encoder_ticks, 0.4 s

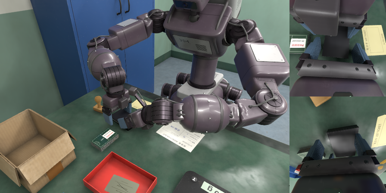R joints 113 46 -63 85 77 -94 -22, 797 -49 29, 0 -1 -100, -100 9 0, 88. L joints 96 53 -52 89 -71 52 -60, 783 7 28, -2 -83 -56, -99 11 -12, 88. Torso joints 45. Camera 1203 403 512, -66 -51 -56, -60 80 -2
3333,2567,1330,3010,2923,975,1794,88,3138,2646,1460,3066,1235,2635,1364,88,45

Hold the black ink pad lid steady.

3335,2570,1334,3022,2937,960,1804,88,3141,2650,1461,3072,1231,2634,1367,88,44
